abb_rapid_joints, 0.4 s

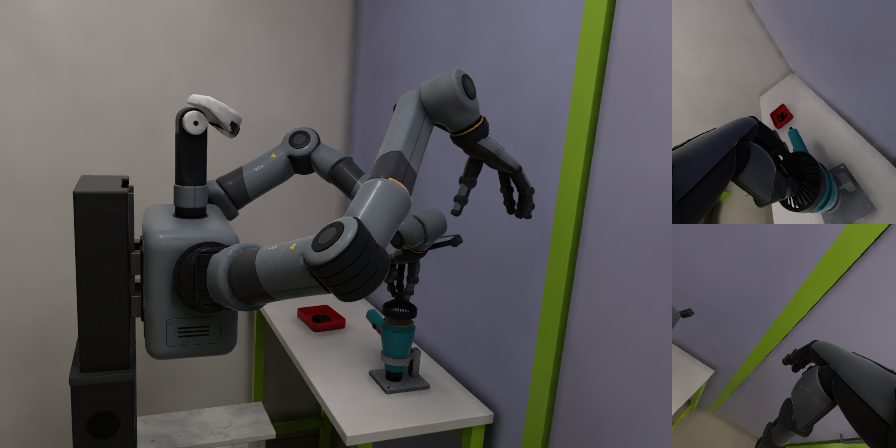R joints 90 85 -42 106 92 -98 44, 539 -277 524, 0 0 -100, 100 0 0, 96, tips 17 -13 122, 29 106 123, 6 107 125, -18 107 121. L joints 124 32 -115 90 118 -96 161, 562 85 239, 1 0 -100, 12 -99 0, 23, tips 17 -27 123, 25 -66 125, 6 -67 124, -13 -42 56. Torso joints 615. Base. Camera -50 -1192 717, 31 92 -22, 95 -31 6
T_ROB_R: MoveAbsJ [90.2,85.2,-42.0,105.8,91.8,-97.6,43.6], vmax, fine, tool0;
T_ROB_R: g_MoveTo 96.0;
T_ROB_R: Set_thumb [16.8,-12.7,121.9];
T_ROB_R: Set_index [29.1,106.0,123.5];
T_ROB_R: Set_middle [5.6,107.0,124.6];
T_ROB_R: Set_ring [-18.0,106.8,121.1];
T_ROB_L: MoveAbsJ [123.9,32.3,-115.2,90.5,118.4,-96.2,160.9], vmax, fine, tool0;
T_ROB_L: g_MoveTo 23.4;
T_ROB_L: Set_thumb [16.6,-26.5,123.4];
T_ROB_L: Set_index [25.2,-65.8,124.8];
T_ROB_L: Set_middle [5.6,-67.0,124.4];
T_ROB_L: Set_ring [-13.5,-42.1,56.4];
Set_torso [614.7];
Set_base [0.0,0.0,0.0];

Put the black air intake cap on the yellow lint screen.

T_ROB_R: MoveAbsJ [90.3,85.1,-42.1,105.6,91.8,-97.8,43.5], vmax, fine, tool0;
T_ROB_L: MoveAbsJ [123.4,31.8,-115.5,90.5,118.2,-95.7,161.1], vmax, fine, tool0;
T_ROB_L: g_MoveTo 8.6;
T_ROB_L: Set_thumb [17.9,-42.7,119.4];
T_ROB_L: Set_index [24.3,-57.6,122.7];
T_ROB_L: Set_middle [5.6,-58.7,121.6];
T_ROB_L: Set_ring [-13.4,-42.2,56.3];
